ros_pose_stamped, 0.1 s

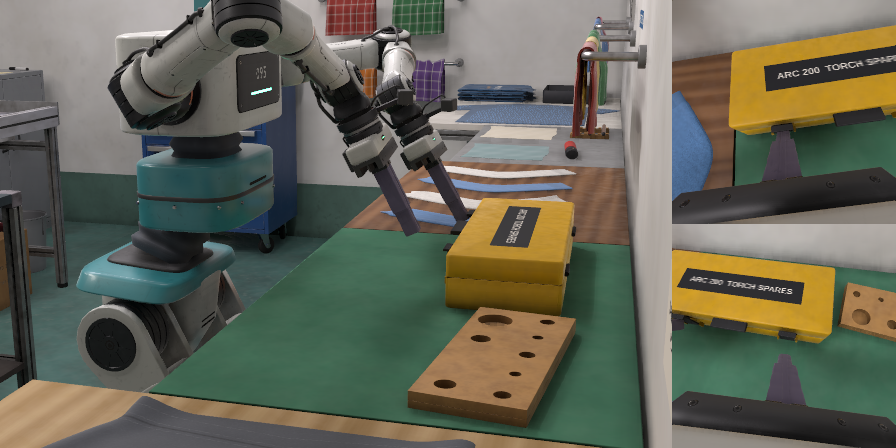R 440 -98 906, 43 10 -90, 5 -99 -9, 0. L 482 167 869, 50 0 -87, 0 -100 0, 0. Base. Camera 744 -1543 1265, -28 93 -23, 96 28 -1
right_pose: {position: {x: 0.4404, y: -0.0976, z: 0.9063}, orientation: {x: -0.974, y: -0.015, z: -0.222, w: 0.050}}
right_gripper: {position: 0.0000}
left_pose: {position: {x: 0.4823, y: 0.1671, z: 0.8688}, orientation: {x: 0.966, y: 0.002, z: 0.259, w: 0.000}}
left_gripper: {position: 0.0000}
base: {forward: 0.0000, left: 0.0000, turn_left: 0.000}

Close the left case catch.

right_pose: {position: {x: 0.4403, y: -0.0976, z: 0.9064}, orientation: {x: -0.974, y: -0.015, z: -0.222, w: 0.050}}
right_gripper: {position: 0.0035}
left_pose: {position: {x: 0.4714, y: 0.1676, z: 0.8687}, orientation: {x: 0.964, y: 0.001, z: 0.264, w: -0.002}}
left_gripper: {position: 0.0027}
base: {forward: -0.0001, left: 0.0000, turn_left: 0.000}
